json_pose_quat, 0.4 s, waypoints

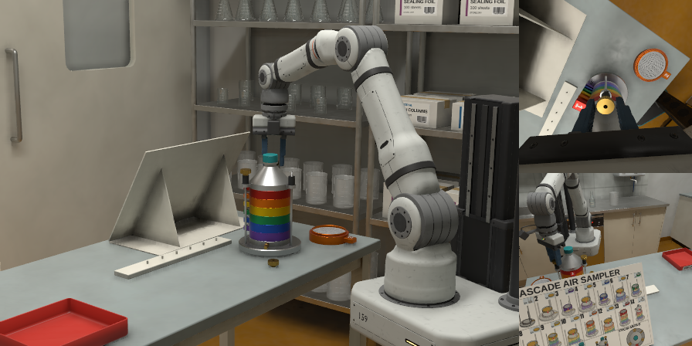R 57 -587 220, 1 0 -100, -84 55 -1, 33. Base. Camera 1144 1181 621, -50 -84 -20, -86 51 0
{"arm": {"position": [0.057, -0.587, 0.220], "rotation": [0.003, -0.476, 0.879, -0.003], "gripper": 0.033}, "base": [0.000, 0.000, 0.000]}

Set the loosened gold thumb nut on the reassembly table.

{"arm": {"position": [0.056, -0.587, 0.221], "rotation": [0.004, -0.026, 1.000, -0.002], "gripper": 0.016}}
